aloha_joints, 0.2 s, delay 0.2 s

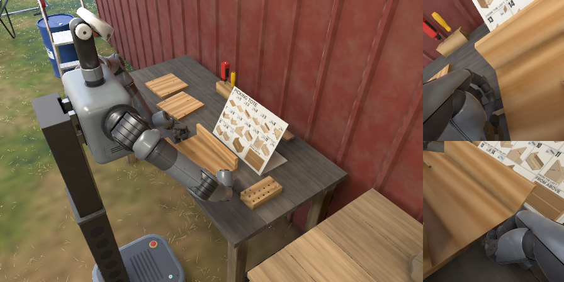R joints 35 39 -88 62 -39 3 121, 495 -93 773, -13 22 -97, 87 49 0, 0, tips 37 65 101, 25 44 64, 6 40 64, -13 37 60. L joints 39 61 -104 88 -10 -40 132, 474 304 795, 0 -2 -100, -96 -29 1, 8, tips 17 -29 107, 25 -63 109, 6 -44 74, -13 -41 66. Torso joints 838. Base. Camera -117 -1048 2048, 38 65 -66, 86 -51 -1
[0.689, 1.060, -1.822, 1.530, -0.180, -0.696, 2.304, 0.08, 0.017, -0.029, 0.107, 0.025, -0.063, 0.109, 0.006, -0.044, 0.074, -0.013, -0.041, 0.066, 0.609, 0.677, -1.530, 1.080, -0.676, 0.056, 2.119, 0.00, 0.037, 0.065, 0.101, 0.025, 0.044, 0.064, 0.006, 0.040, 0.064, -0.013, 0.037, 0.060, 0.838, 0.000, 0.000, 0.000]

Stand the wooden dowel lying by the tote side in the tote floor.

[0.700, 1.134, -1.815, 1.599, -0.174, -0.688, 2.282, 0.09, 0.017, -0.029, 0.107, 0.026, -0.063, 0.109, 0.006, -0.044, 0.075, -0.013, -0.041, 0.066, 0.610, 0.677, -1.532, 1.080, -0.676, 0.055, 2.120, 0.00, 0.036, 0.067, 0.100, 0.025, 0.043, 0.064, 0.006, 0.040, 0.064, -0.013, 0.037, 0.060, 0.838, 0.000, 0.000, 0.000]
